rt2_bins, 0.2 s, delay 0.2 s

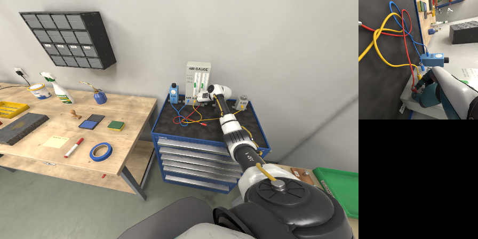R 644 -507 54, 54 -38 -75, 58 81 0, 0, tips 17 35 124, 16 56 126, 7 45 63, -10 43 56, -22 42 51. Base. Camera 66 -40 574, 64 -32 -70, -44 -90 0

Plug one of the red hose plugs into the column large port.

0 127 129 128 128 128 128 255 128 128 128 128 128 128 128 128 128 128 128 128 128 128 128 128 128 128
